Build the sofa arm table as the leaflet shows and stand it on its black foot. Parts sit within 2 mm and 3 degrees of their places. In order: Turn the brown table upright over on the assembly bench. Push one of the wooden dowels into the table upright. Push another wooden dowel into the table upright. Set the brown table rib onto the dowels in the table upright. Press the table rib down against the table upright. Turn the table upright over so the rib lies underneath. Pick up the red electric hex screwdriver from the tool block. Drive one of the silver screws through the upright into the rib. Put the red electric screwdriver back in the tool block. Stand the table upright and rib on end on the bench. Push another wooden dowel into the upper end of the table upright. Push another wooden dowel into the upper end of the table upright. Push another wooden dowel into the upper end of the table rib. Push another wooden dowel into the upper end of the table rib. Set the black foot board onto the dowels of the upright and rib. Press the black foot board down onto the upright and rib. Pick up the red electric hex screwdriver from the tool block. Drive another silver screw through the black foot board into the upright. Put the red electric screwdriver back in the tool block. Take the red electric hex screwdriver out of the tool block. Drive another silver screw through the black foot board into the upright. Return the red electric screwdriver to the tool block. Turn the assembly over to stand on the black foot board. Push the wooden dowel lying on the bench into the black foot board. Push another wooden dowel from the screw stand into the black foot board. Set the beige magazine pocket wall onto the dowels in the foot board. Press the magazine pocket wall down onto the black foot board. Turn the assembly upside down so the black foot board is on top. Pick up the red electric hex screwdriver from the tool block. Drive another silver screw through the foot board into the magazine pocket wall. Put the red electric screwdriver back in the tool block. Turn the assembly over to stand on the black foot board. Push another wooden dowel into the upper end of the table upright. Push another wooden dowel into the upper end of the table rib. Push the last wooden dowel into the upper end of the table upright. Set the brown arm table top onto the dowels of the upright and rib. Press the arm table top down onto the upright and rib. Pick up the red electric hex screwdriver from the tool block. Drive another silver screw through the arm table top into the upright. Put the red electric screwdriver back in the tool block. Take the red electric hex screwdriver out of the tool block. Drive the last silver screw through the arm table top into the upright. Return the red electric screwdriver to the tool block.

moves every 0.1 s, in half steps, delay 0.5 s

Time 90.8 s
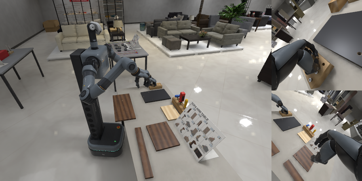C533 R509631475500600500586500552041t517518623i526576624m506575624r485576621e419633442 L556752667501600500401501513000t518464607i525446608m506456568r487459560e457661650

L500492500t500499500i500502499m500500501r500500501
L500492500m500501502r500501502
hold
Lt501498499m500501502
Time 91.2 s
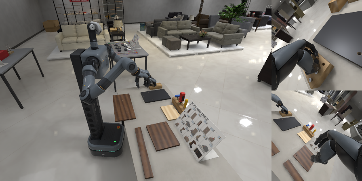C533 R510631475500600500586500552041t517518623i526576624m506575624r485576621e419633442 L556752667500600500401500513000t518464607i525446608m506455566r487458559e457661651

Lr500500501
Lm500500501
hold
Li500502499
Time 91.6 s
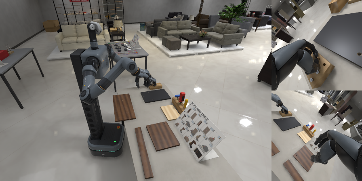C533 R509631475500600500586500552041t517518623i526576624m506575624r485576621e419633442 L556751667500600500401500513000t518464607i525446608m506456567r487458560e456661652

hold
hold
L500504500
L500508500
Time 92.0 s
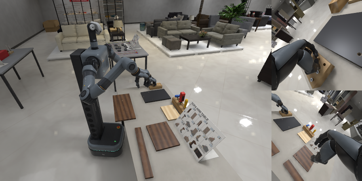C533 R510631475500600500586500552041t517518623i526576624m506575624r485576621e419633442 L556751667500600500401500513000t518464607i525446608m506456568r487459561e456661652

L500508500
L498506499t501499500
L498506499t500499500i500501500
L498504499t500501500i500499500
